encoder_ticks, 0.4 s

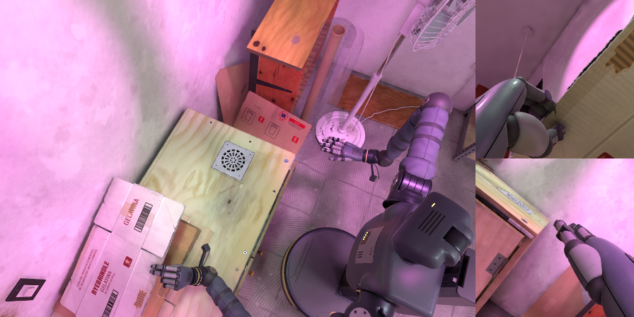R joints -7 98 -76 123 -86 -65 154, 304 -394 793, 58 10 -81, 80 14 59, 30, tips 55 104 74, 27 143 97, 5 154 102, -18 145 97, -40 123 85. L joints 47 39 -61 67 92 77 -39, 712 377 1040, 91 35 22, 25 -5 -97, 0, tips 17 -43 121, 23 -58 124, 6 -57 124, -10 -43 56, -22 -42 51. Torso joints 648. Base. Camera 438 310 2161, 17 -34 -93, -89 -45 0
1971,3168,1183,3449,1064,1308,3796,30,55,104,74,27,143,97,5,154,102,-18,145,97,-40,123,85,2584,2491,1354,2809,3095,2922,1602,0,17,-43,121,23,-58,124,6,-57,124,-10,-43,56,-22,-42,51,648,0,0,2048

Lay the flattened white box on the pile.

1971,3166,1183,3448,1064,1308,3796,29,56,104,74,27,143,97,5,153,103,-18,145,97,-40,123,85,2566,2516,1359,2810,3156,2829,1575,0,21,-56,116,22,-48,121,5,-44,116,-10,-43,56,-22,-42,50,649,0,0,2048
